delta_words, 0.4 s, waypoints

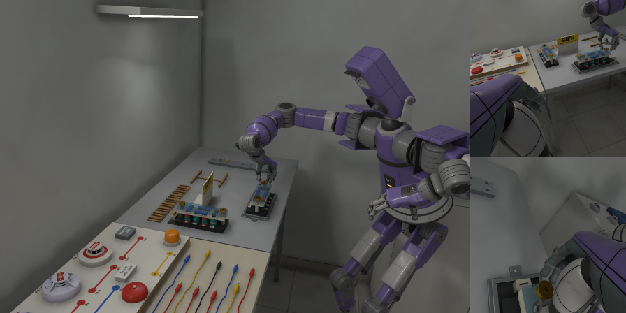R 165 674 1545, 2 100 2, 82 -3 58, 32, tips 15 23 124, 24 70 125, 6 70 126, -10 40 66. L 486 520 999, 10 91 41, 97 0 -25, 96, tips 15 12 123, 21 -106 124, 4 -106 125, -13 -107 122. Base. Camera 1582, 2 35 94, 100 -5 0

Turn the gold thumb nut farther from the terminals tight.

R near 1 cw 2 close 11t500506500i500492500m500493499r500500500 L right 0 tipnear 1 ccw 1 B500500500
